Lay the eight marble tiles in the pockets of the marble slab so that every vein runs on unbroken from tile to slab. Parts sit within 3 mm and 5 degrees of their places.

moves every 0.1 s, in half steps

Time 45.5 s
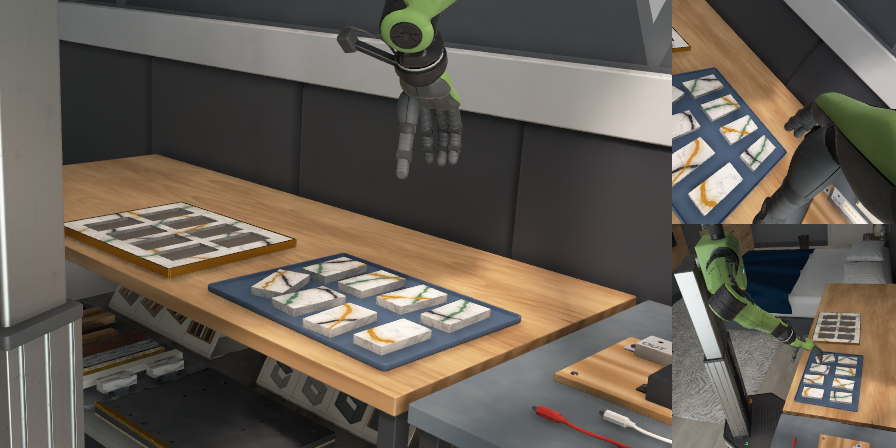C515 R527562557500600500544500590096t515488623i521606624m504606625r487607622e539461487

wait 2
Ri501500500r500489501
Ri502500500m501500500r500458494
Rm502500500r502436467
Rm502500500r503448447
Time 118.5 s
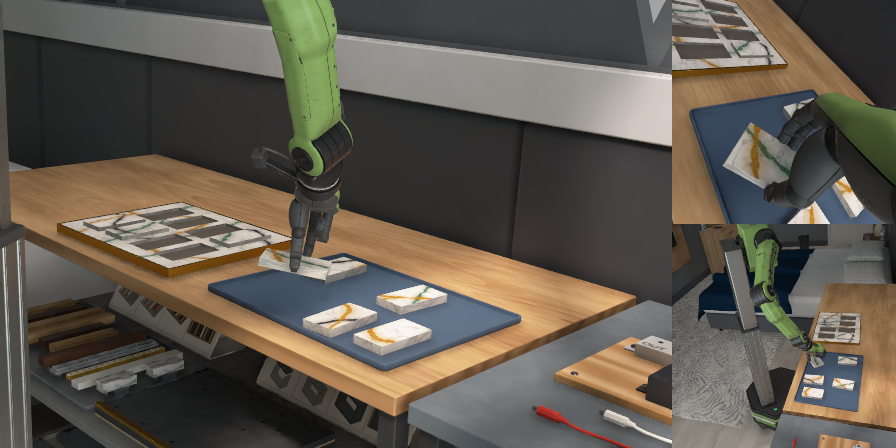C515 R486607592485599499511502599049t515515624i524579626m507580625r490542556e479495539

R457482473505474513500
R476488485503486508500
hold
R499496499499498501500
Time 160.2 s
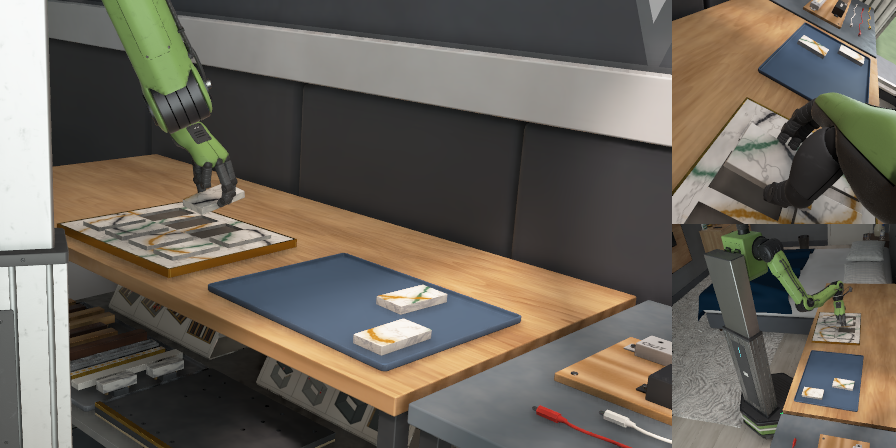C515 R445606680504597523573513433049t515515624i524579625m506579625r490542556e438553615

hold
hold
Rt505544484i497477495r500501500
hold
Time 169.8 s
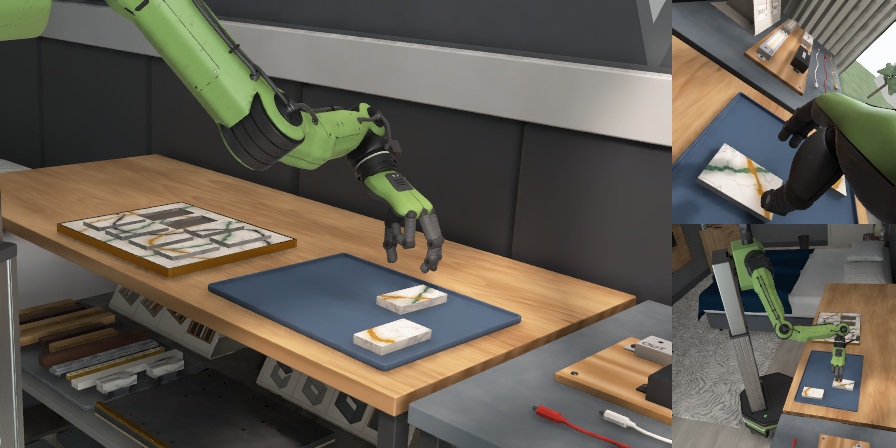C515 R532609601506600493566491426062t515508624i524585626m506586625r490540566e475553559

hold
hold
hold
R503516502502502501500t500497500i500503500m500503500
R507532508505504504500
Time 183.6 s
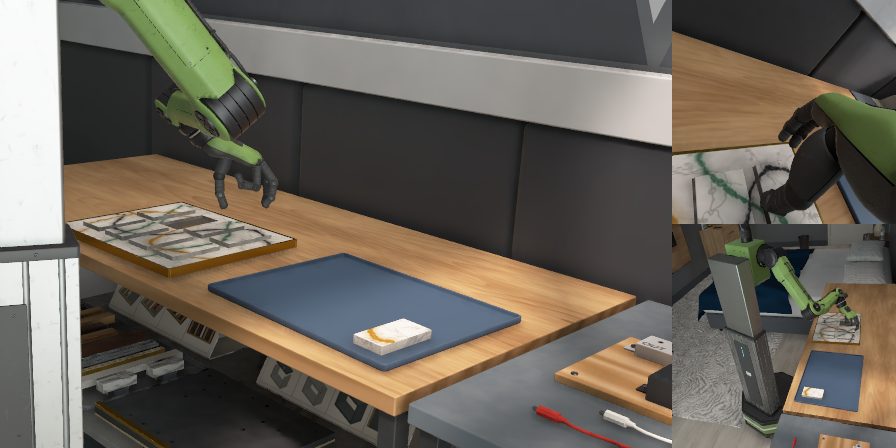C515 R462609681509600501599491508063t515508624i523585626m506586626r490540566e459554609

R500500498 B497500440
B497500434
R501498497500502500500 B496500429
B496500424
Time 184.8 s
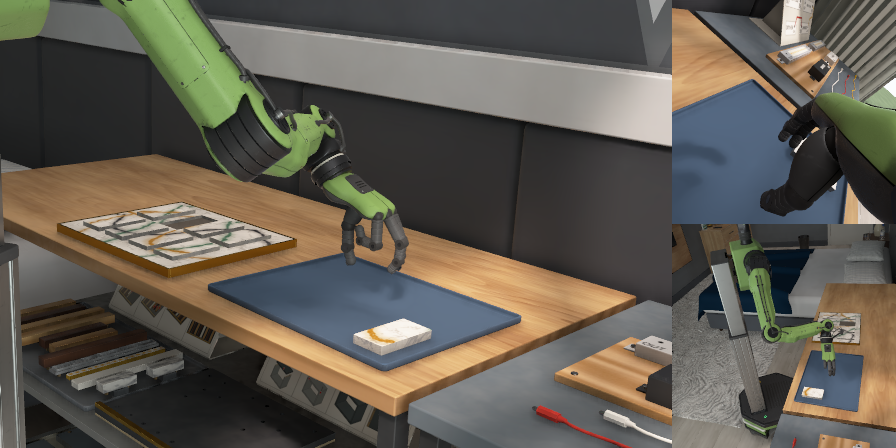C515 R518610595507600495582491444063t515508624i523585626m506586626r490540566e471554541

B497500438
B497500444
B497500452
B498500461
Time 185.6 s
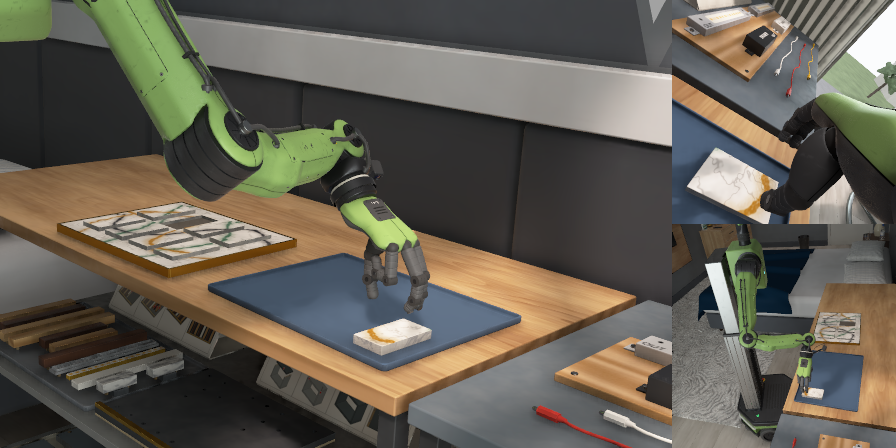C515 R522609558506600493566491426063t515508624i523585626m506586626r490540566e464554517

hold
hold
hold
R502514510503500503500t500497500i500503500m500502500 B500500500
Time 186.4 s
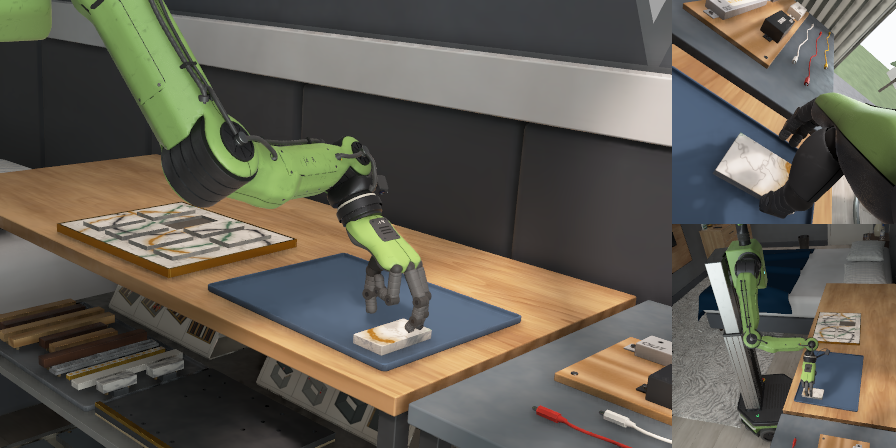C515 R523619564500600499568499427067t515505624i523588626m506588626r490540566e462557522

R501536507505498502500
R499530502504500502500
R500520500502500501500
R499510502502500501500
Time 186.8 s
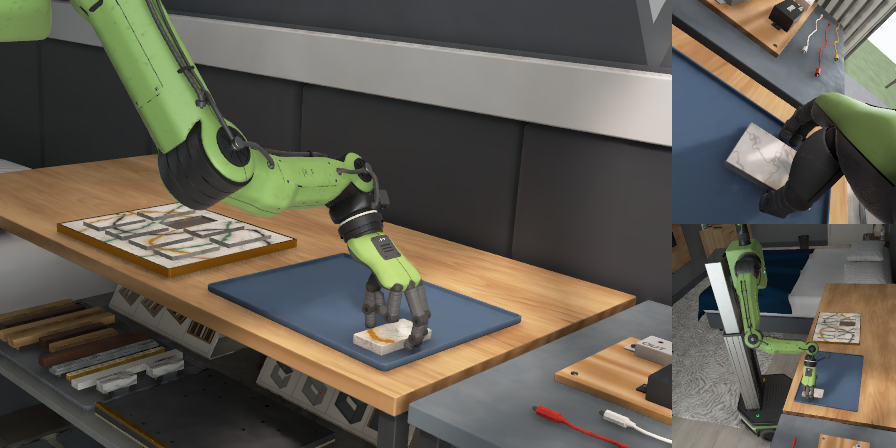C515 R523624564498600502568502427068t515505624i523588626m506588626r490540566e461559525

hold
hold
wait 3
R501500498
R502498496
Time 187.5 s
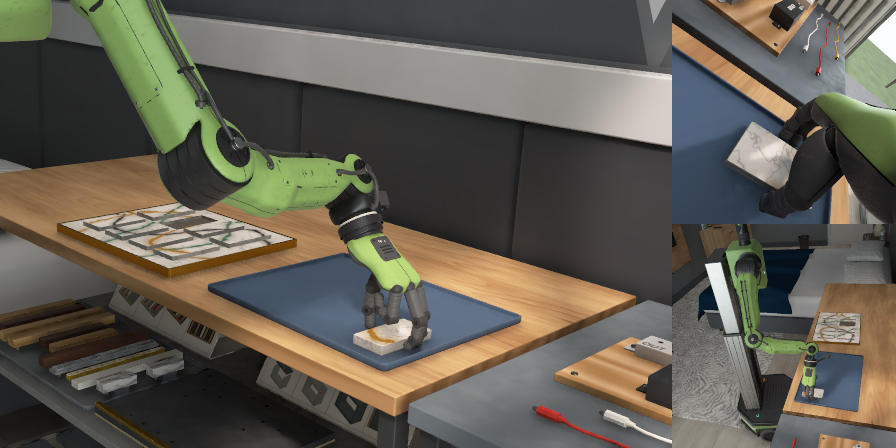C515 R523624564499600502568502427068t515505624i523588626m506588626r490540566e461559525

hold
R500500500500500500500
hold
Rt500505500i500497500m500496500
Rt500506500i500496500m500495500
Ri500496500m500495500
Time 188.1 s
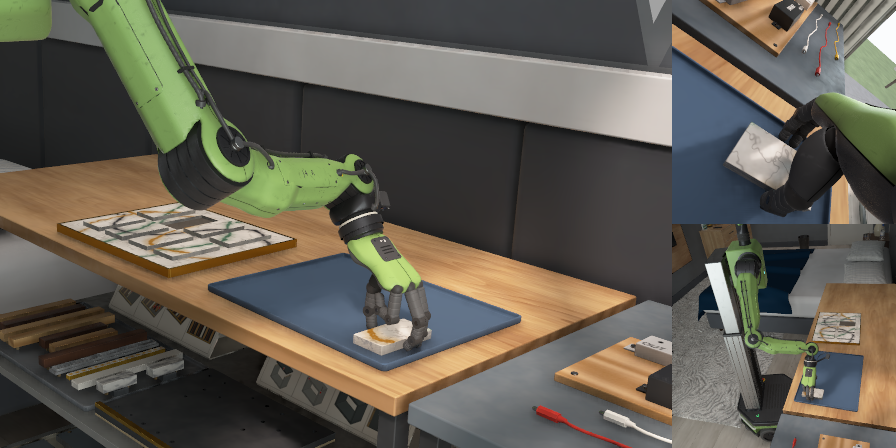C515 R523624564499600502568502427062t515509624i523586626m506585626r490540566e461559525

Rt500505500i500496500m500495500
Rt500504500i500496500m500495500
Rt500504500i500495500m500494500
Rt500499500i500495500m500499499
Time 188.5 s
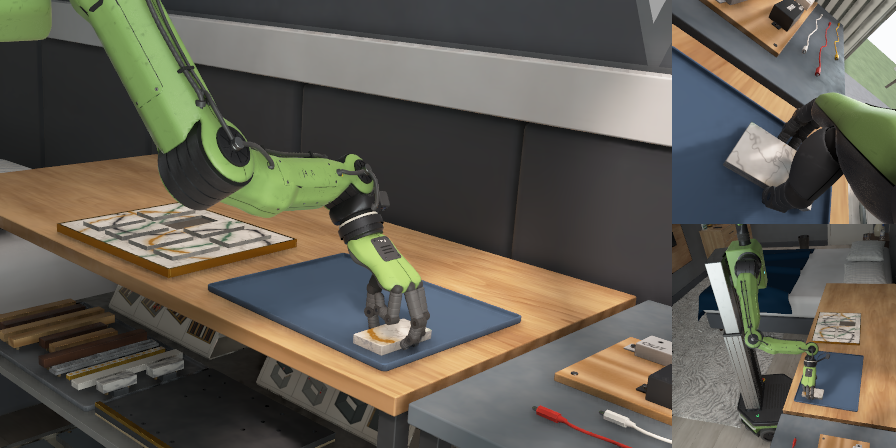C515 R523624564499600502568502427053t515512624i523581626m506580626r490540566e461559525

Rt499500500i501500500m500499499
Rt501517498i500493499m500492498r500500499
Rt502534493i499486498m500484496r500500497
R500494500t504545486i498479496m500478494
R500472500496500498500i498479496m499478493r500500497
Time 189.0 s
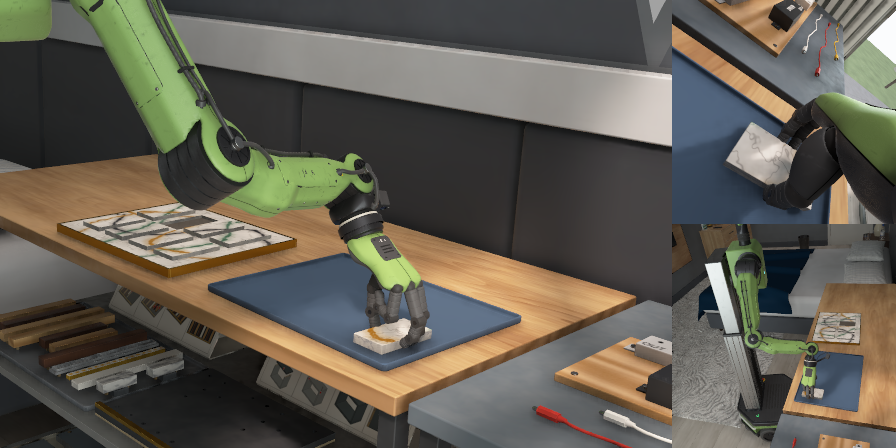C515 R523624564499600501568502427050t516515624i524579625m507579625r490540563e461559524

R503446497494498493500t504544485i498477495m499476492r500500497
R522426486493486486500
R543424473491474481500r500500497
R565452468494462480500
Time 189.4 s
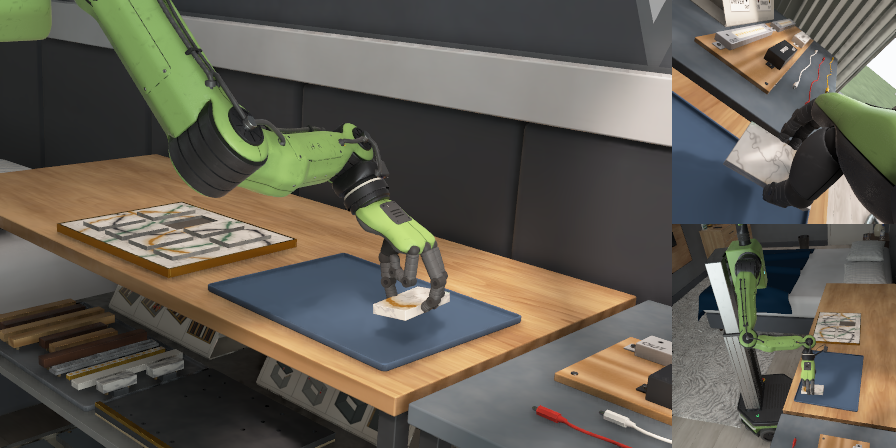C515 R530609560510599496577490437049t516515624i524579625m506579625r490540560e465553517

R576486468497452481500m500476493r500501497
R574498472500446485500
R564496478500446485500
R552494482500444489500r500501499
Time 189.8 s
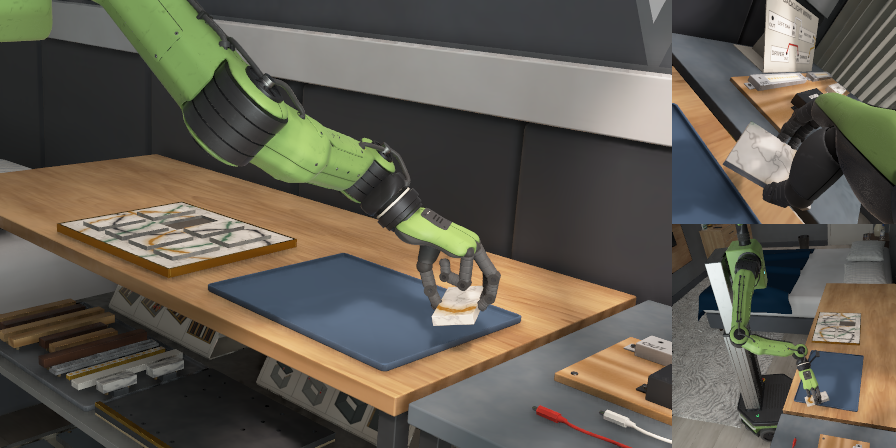C515 R546608555522598502594480472049t516515624i524579625m507579625r490541557e471541505

R540494483499444493500
R526496485497444497500
R516498488496444500500r500501499
R504500486497444503500
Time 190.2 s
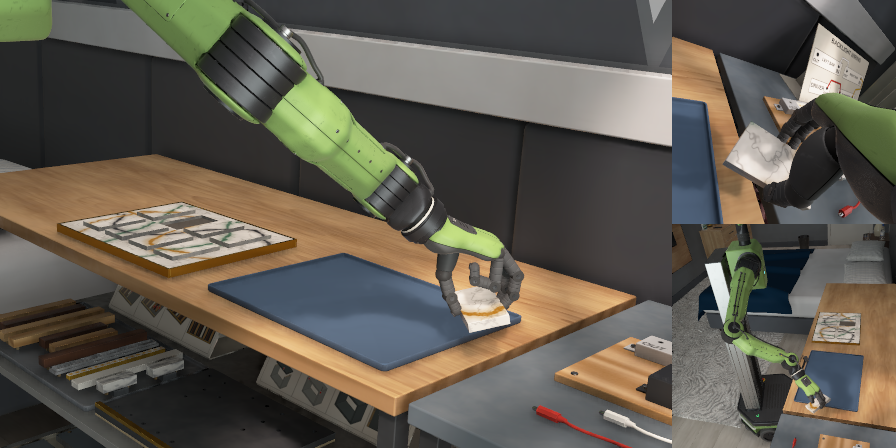C515 R551608552521597509597478514049t516515624i524579625m507579625r490543556e476528498

R493500486498444505500
R481502485498446510500
R471502481497446512500
R461502478498446514500
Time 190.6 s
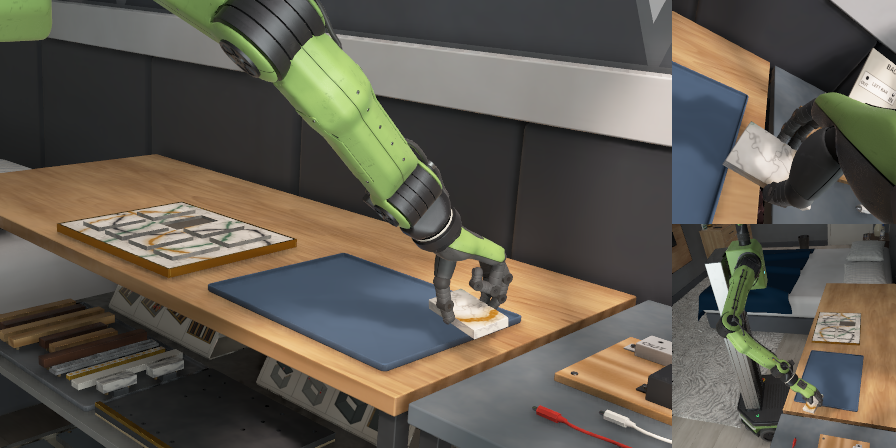C515 R546609548509599513584486552049t516515624i524579625m507579625r490543556e480516495

R452500474499448517500
R443496470499448522500
R437490470500450524500
R441486471501456522500
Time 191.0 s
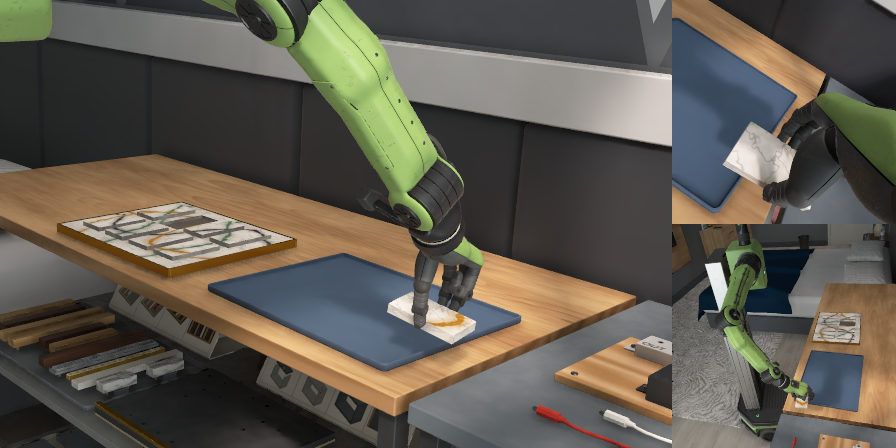C515 R533608542488599512560497580049t516515624i524579625m507579625r490543556e484507496

R449482477500462520500
R463484485500472515500
R477488492500482511500
R489492495
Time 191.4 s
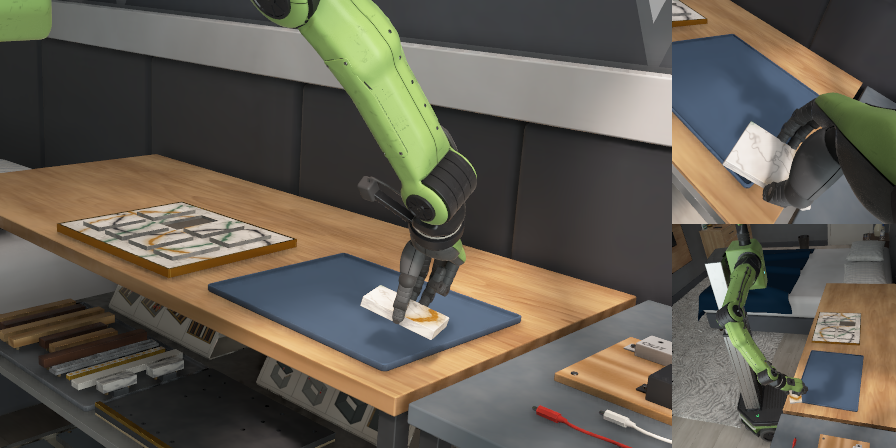C515 R526606538477597509544502590049t516515624i524579625m507579625r490543556e486502498

R498496499501498503500
R497498501
hold
hold
B500500504
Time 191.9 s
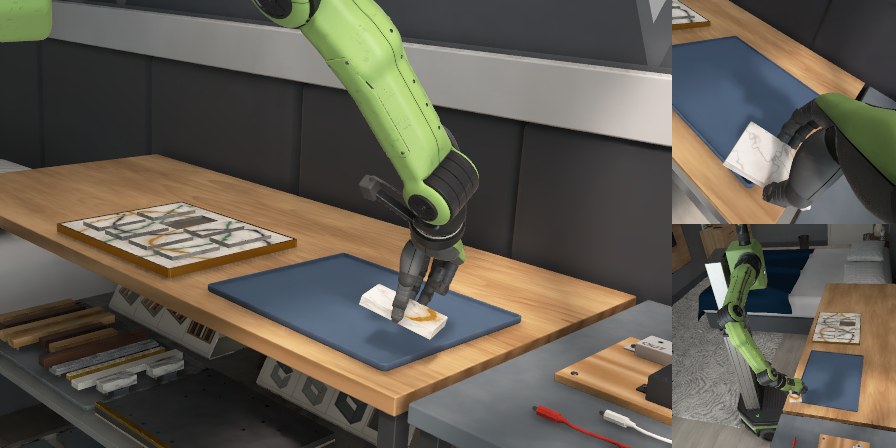C515 R525605538476597509544502590049t516515624i524579625m507579625r490543556e487502498

B500500511
B501500520
R501498503t505544485 B501500528
R500498504 B502500536
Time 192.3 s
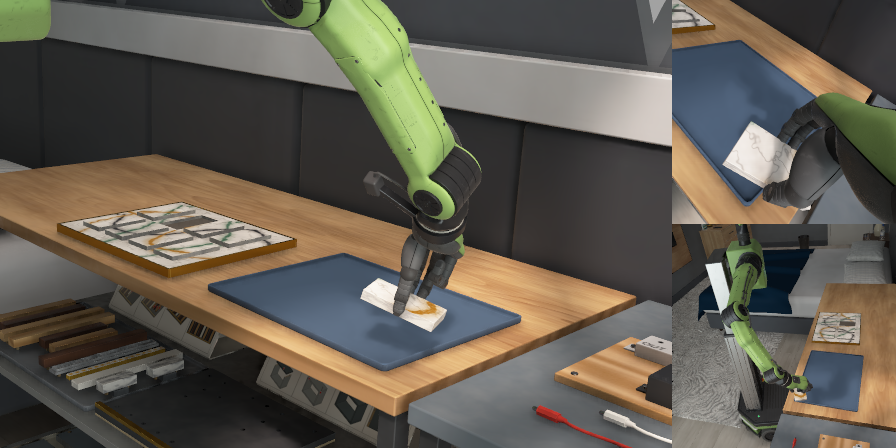C515 R526605547476597508539502592049t516515624i524579625m507579625r490543556e490502504

B502500543
B502500550
R499498502 B502500556
B503500562
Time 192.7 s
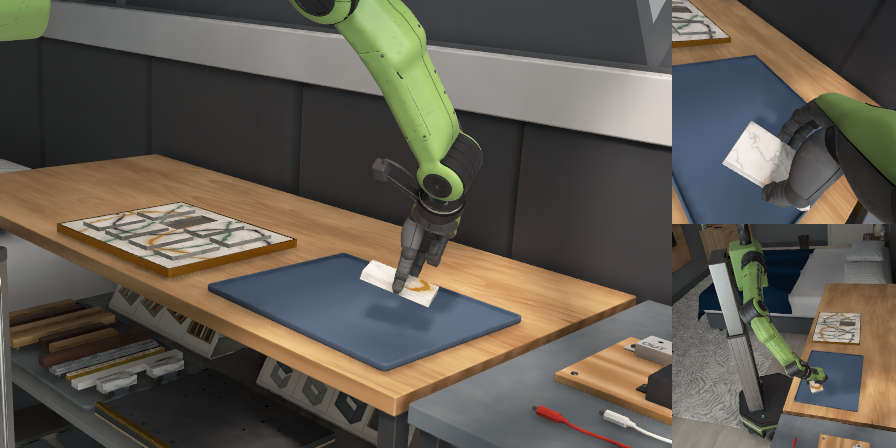C515 R526605570475597505525502597049t517515625i524579625m507579625r490543556e496502523

B503500567
B503500571
R499498502 B503500575
B503500578
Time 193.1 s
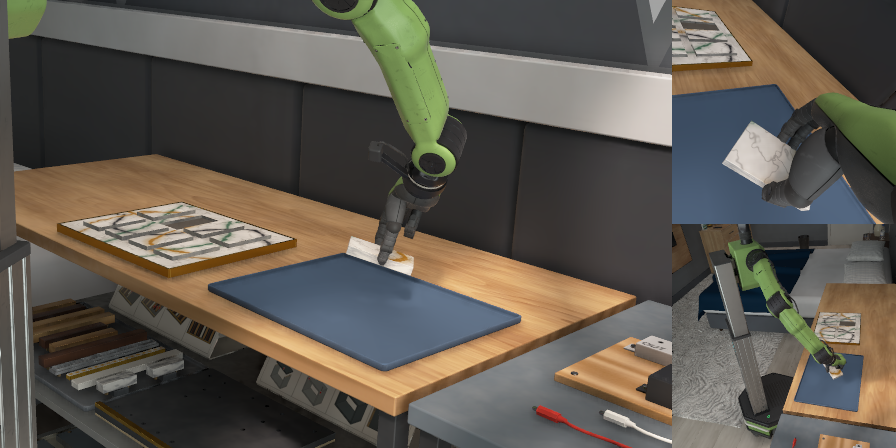C515 R520605604474597499504502600049t517515625i524579625m507579625r490543556e501502551

B503500581
R498498501 B504500583
B504500583
B503500584
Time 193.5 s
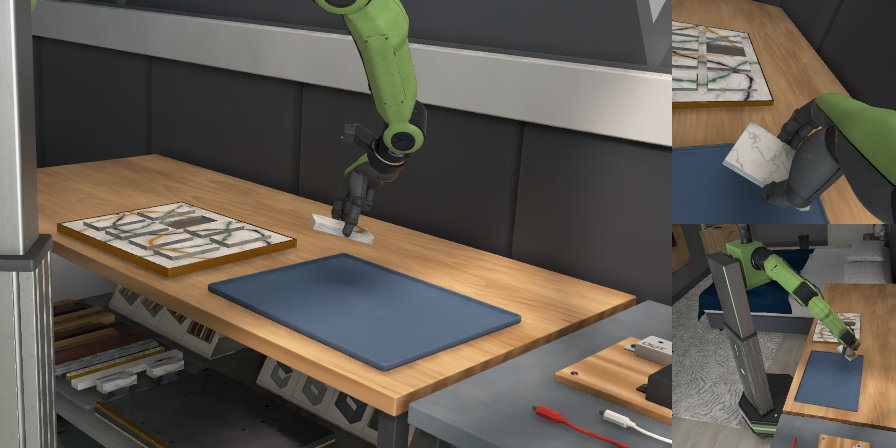C515 R504605640475597493479502598049t517515625i524579625m507579625r490543556e498502584

B503500583
B504500581
B504500578
B503500575
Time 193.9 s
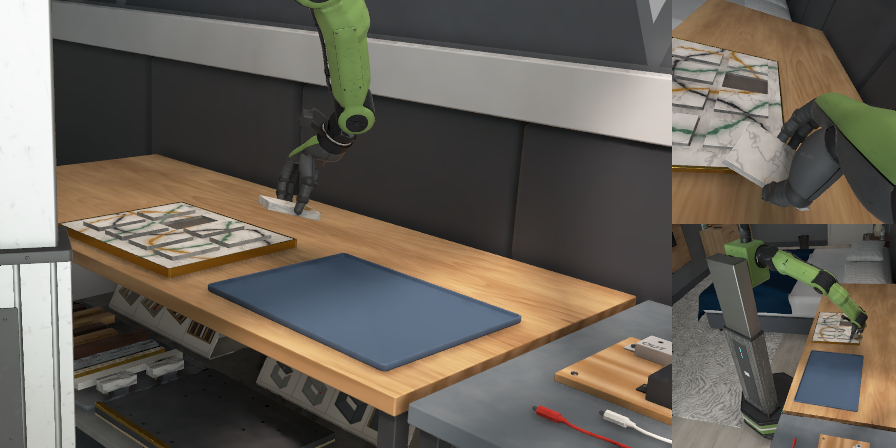C515 R480605670478597487456502590049t517515625i524579625m507579625r490543556e488502614

B503500570
B503500565
B503500560
B502500554
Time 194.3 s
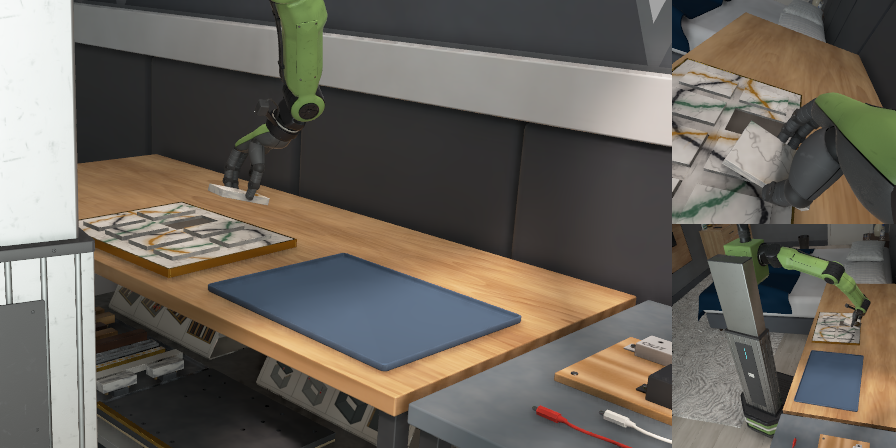C515 R458605688481597483441502581049t517515625i524579625m507579625r490543556e475502637

B502500548
R502498498 B502500541
B502500533
B501500525
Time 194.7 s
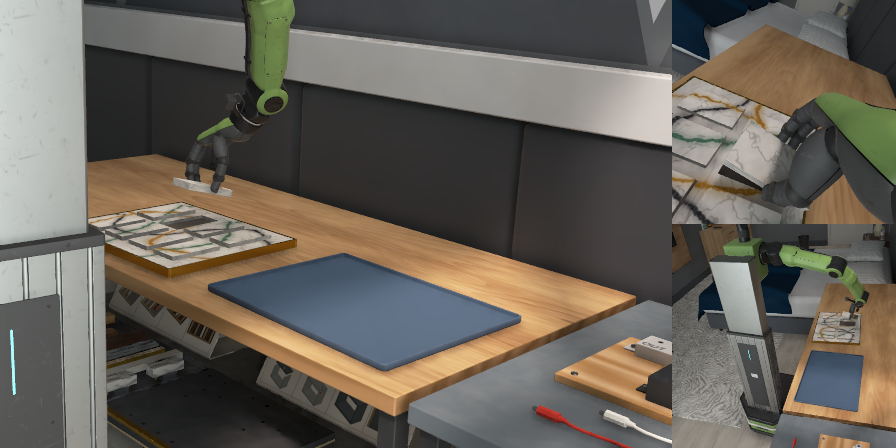C515 R438605700483597480429502571049t517515625i524579625m507579625r490543556e464502650

B500500517
R502498498 B500500509
hold
hold
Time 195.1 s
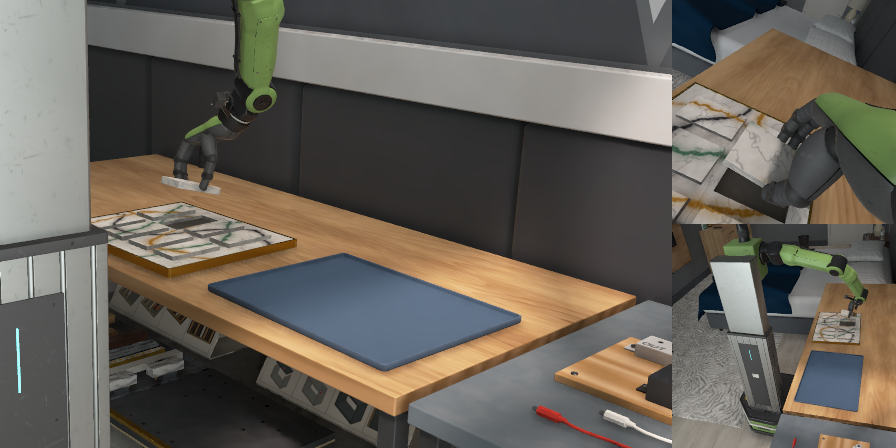C515 R433605702484597480427502568049t517515625i524579625m507579625r490543556e461502653

hold
R500498500
hold
hold
R498514496509500495500
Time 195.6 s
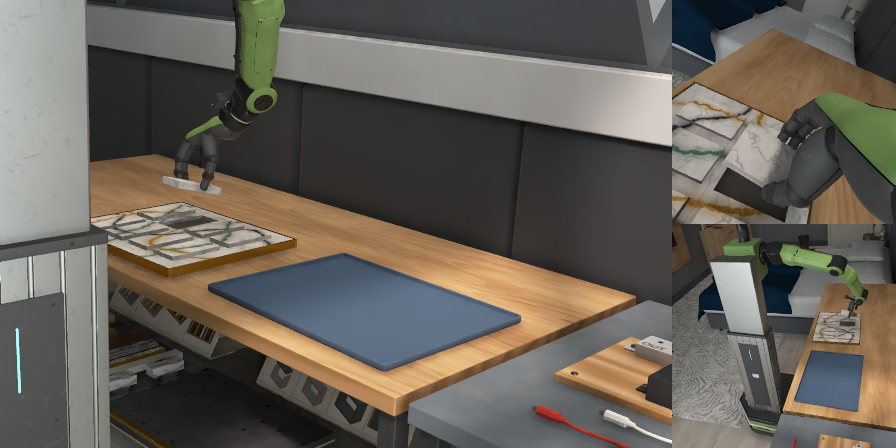C515 R434606702484597481427502568049t517515625i524579625m507579625r490543556e461502653

R497530492516500488500
R495536491520500484500
R495536491522500483500
R495530493520498484500
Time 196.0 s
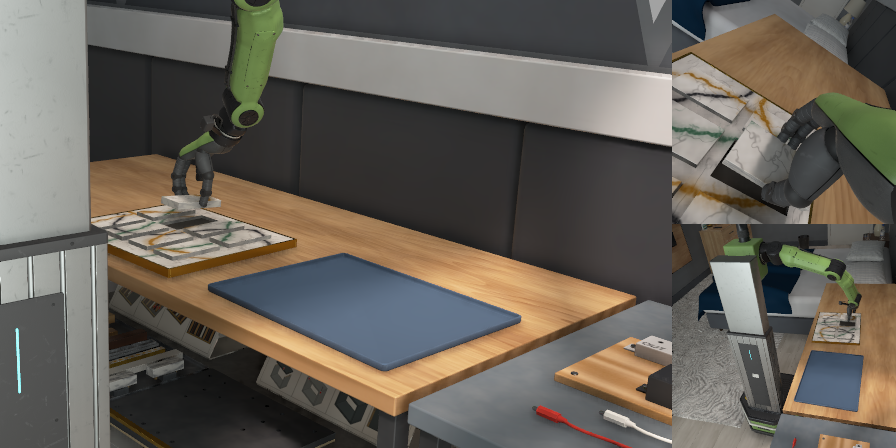C515 R433614700496600495427500569049t517515625i524579625m507579625r490543556e463506648

R497524494518498488500
R497518496515500494500
R498514496510500497500
R498508498
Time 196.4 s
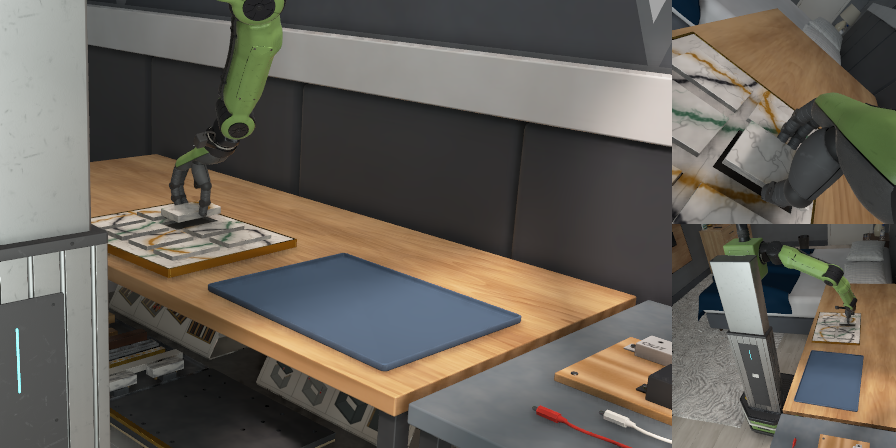C515 R433618700500600505427497568049t517515625i524579625m507579625r490543556e465511643

R498504500502500500500
hold
hold
R500502498504500500500
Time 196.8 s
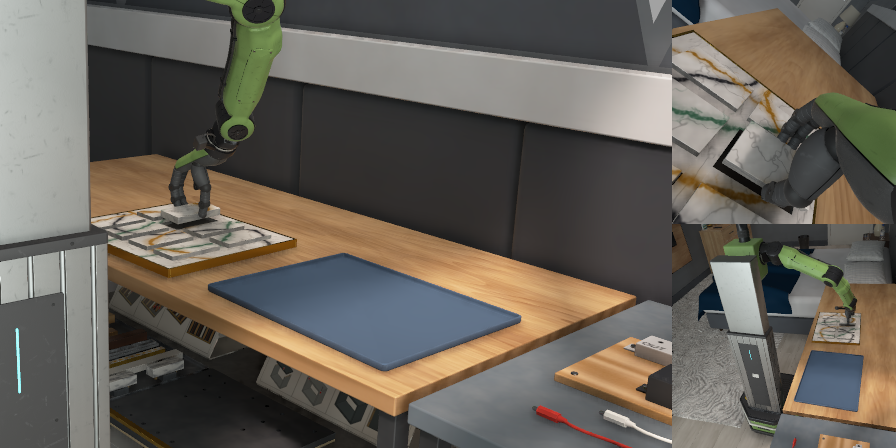C515 R433618700500600506427496568049t517515625i524579625m507579625r490543556e465512642

R498508498506500501500
R498510498506500499500t502544484m498477493
R500508498506500499500
R500504498
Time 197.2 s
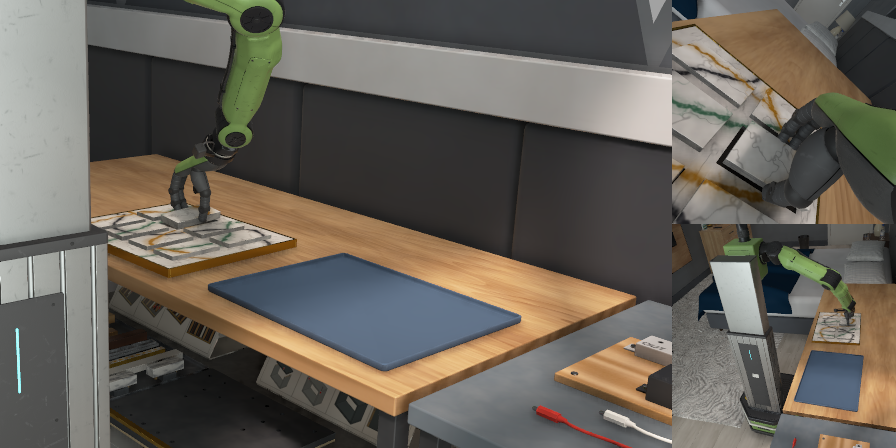C515 R433620700501599510427494568049t516515624i524579625m506579625r490543556e465516639

R500502496500500500500
R501502494
R501502492496500502500
R499500492
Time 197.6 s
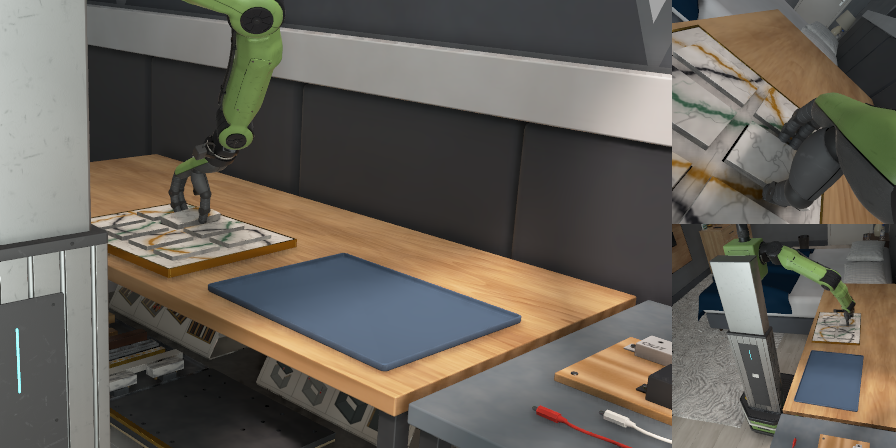C515 R433621699500600509427494568049t516515624i524580625m505579626r490543556e465516638

R497500490496500500500
hold
R499500492500500500500
R501500494
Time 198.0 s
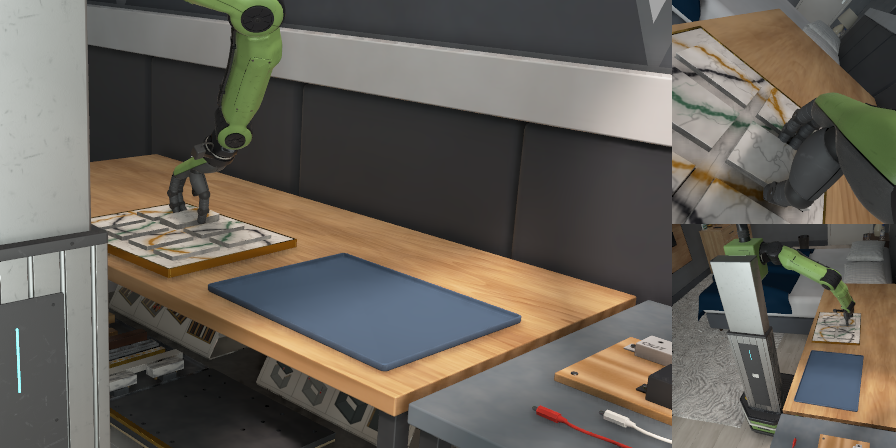C515 R433621698500600508427495568049t515516624i523580625m505580626r490543556e465516639

R503500494502500500500
hold
R503500494
hold
hold
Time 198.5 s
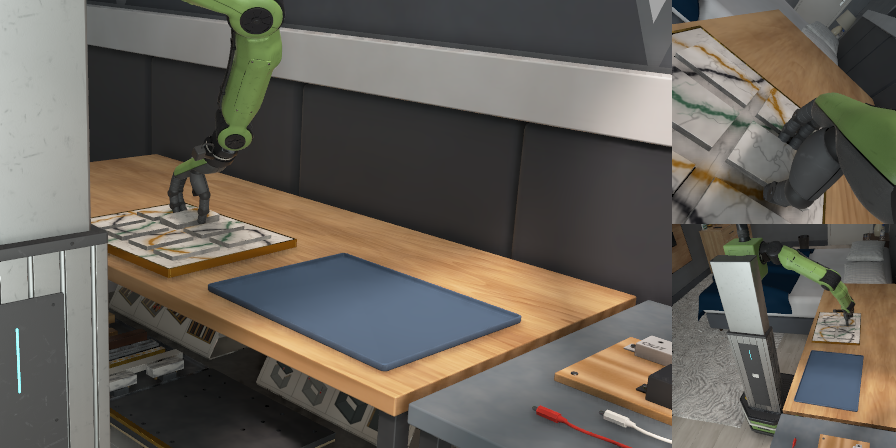C515 R433621698500600509427494568049t515516624i523580625m505580626r490543556e465516638

R500498498500500500500
hold
hold
hold
R500498498
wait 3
R500500496t502531492i499483497m501483496
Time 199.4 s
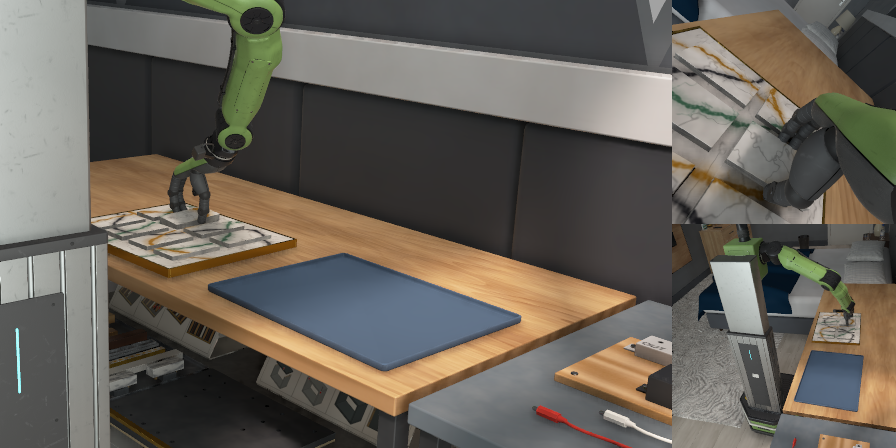C515 R433621698500600509427494568049t515516624i524580625m505580626r490543556e465516638

R502500496t500509499i500495500m500495499
R500500498t500499500i500501500m500501500
R498498500t500498500i500502500m499502500
R496498502502500500500t500497500i500503500m500503500
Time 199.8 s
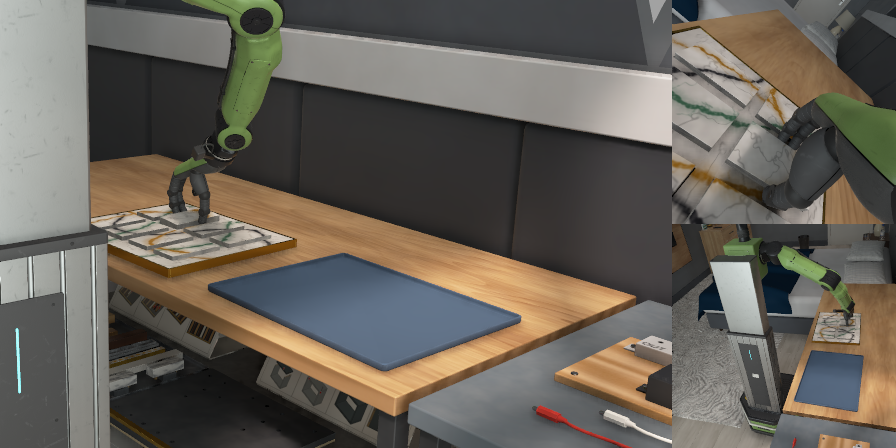C515 R433621698500600509427494568054t515513624i524582625m505582626r490543556e465516638

Rt500496500i500504500m500503500
R498498502t500492500i500506500m500505500r500498505
R500494504498500500500t500495500i500502500m501502500r500499505
R500480504490500501500t500498500i500499500m501500499r500499505
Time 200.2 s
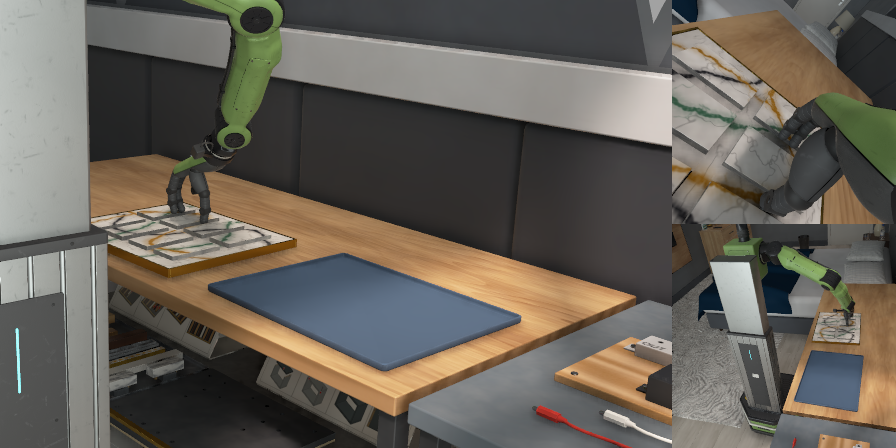C515 R432620699500600508427494568065t515507624i524587626m506586626r490542560e465516638

R500466504482498502500r500499505
R503458508473498507500r500499505
R510452513470502515500t500501500r500499504
R530450522471508523500
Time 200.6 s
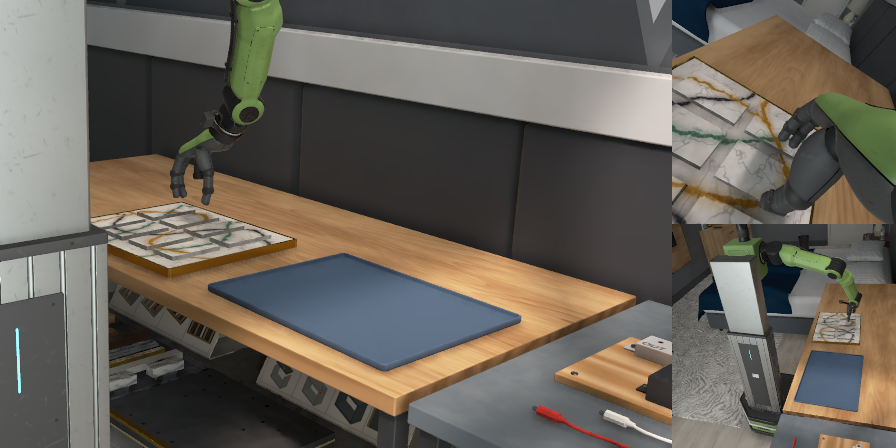C515 R434610701492599488427502569062t515508624i524585626m506585625r490540565e463505649

R549448526477514525500
R569446530483520524500
R579446530488524519500
R568454522490520513500
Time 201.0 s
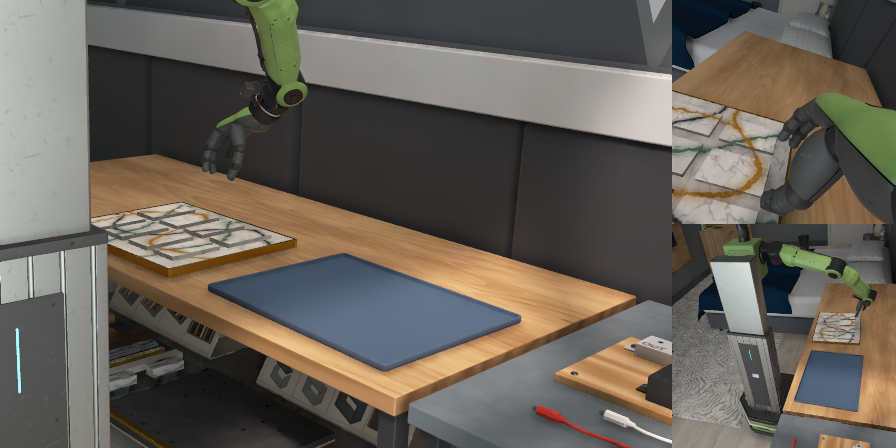C515 R448599707474594479438500579062t515508624i524585626m506585625r490540566e462504650

R545466513493514509500
R522484505
hold
hold
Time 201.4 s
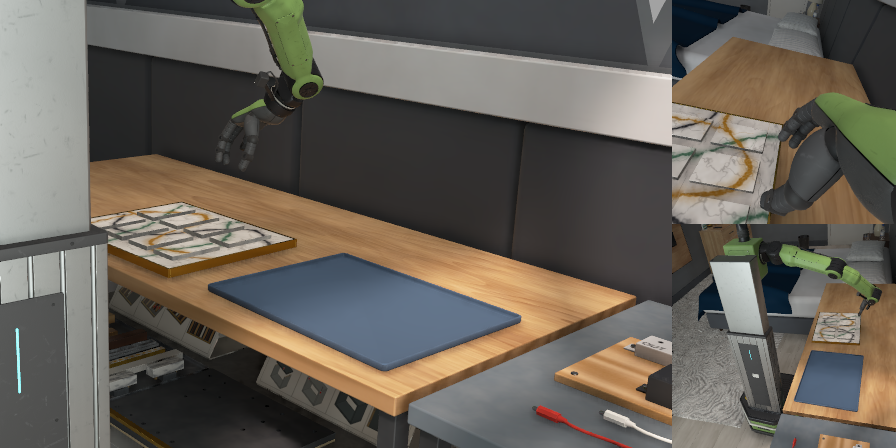C515 R452596708470593478442500581062t515508624i524585626m506585625r490540566e462505650

R500500500
hold
hold
hold
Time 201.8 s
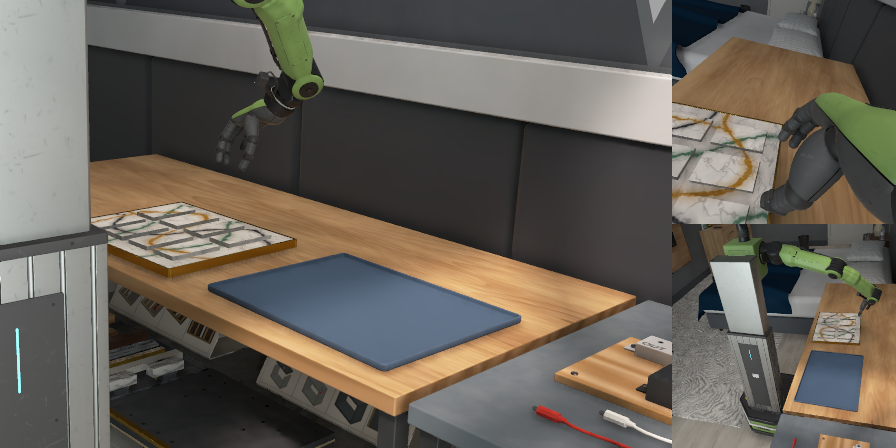C515 R452596708470593478442500581062t515508624i524585626m506585625r490540566e462505650

hold
hold
hold
hold
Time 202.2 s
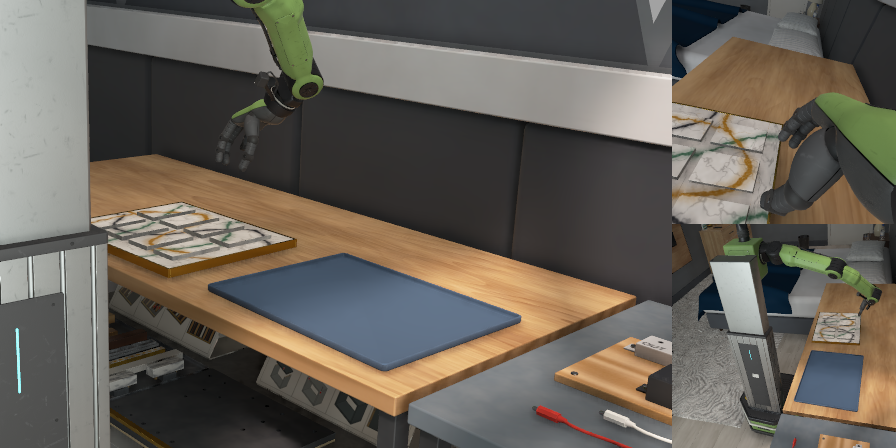C515 R452596708470593478442500581062t515508624i524585626m506585625r490540566e462505650

done
